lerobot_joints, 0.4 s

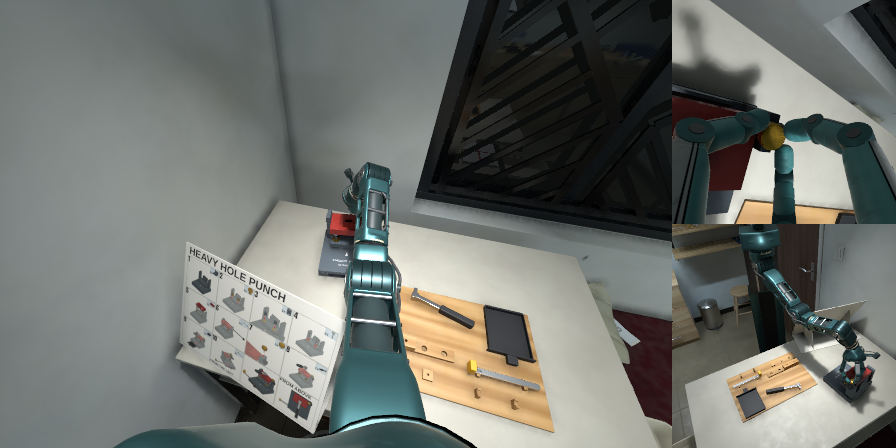R joints -28 56 53 20 -79 88, 686 305 157, 56 -9 -83, 26 -92 28, 21, tips 0 -24 152, 8 4 146, -21 12 151. Torso joints 645. Base. Head 34 46. Camera 97 45 742, 58 39 -71, 56 -83 0
{"j1.pos": -27.8, "j2.pos": 55.7, "j3.pos": 53.0, "j4.pos": 20.3, "j5.pos": -79.4, "j6.pos": 88.4, "grip.pos": 14, "thumb_x.pos": 0.0, "thumb_y.pos": -23.7, "thumb_z.pos": 151.6, "index_x.pos": 7.6, "index_y.pos": 4.4, "index_z.pos": 146.1, "middle_x.pos": -21.1, "middle_y.pos": 12.2, "middle_z.pos": 151.5, "t1.pos": 645.3, "forward.pos": 0.0, "left.pos": 0.0, "turn_left.pos": 0.0, "pan.pos": 34.1, "tilt.pos": 45.5}

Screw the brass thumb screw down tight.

{"j1.pos": -21.1, "j2.pos": 63.0, "j3.pos": 37.0, "j4.pos": 34.8, "j5.pos": -92.6, "j6.pos": 47.0, "grip.pos": 21, "thumb_x.pos": 0.0, "thumb_y.pos": -24.7, "thumb_z.pos": 152.6, "index_x.pos": 19.7, "index_y.pos": 11.6, "index_z.pos": 152.2, "middle_x.pos": -21.1, "middle_y.pos": 12.2, "middle_z.pos": 152.5, "t1.pos": 645.3, "forward.pos": 0.0, "left.pos": 0.0, "turn_left.pos": 0.0, "pan.pos": 34.1, "tilt.pos": 45.5}
